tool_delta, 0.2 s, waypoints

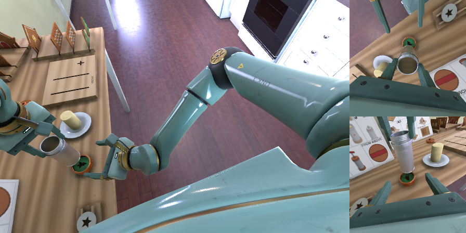R -249 511 165, -91 39 11, 11 -3 99, 90. L -343 429 179, -1 100 0, -49 0 -87, 53. Base. Camera 589, 0 85 53, 100 0 0

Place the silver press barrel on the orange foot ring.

R493496519504500500500 L500500499500500500491 B500500500
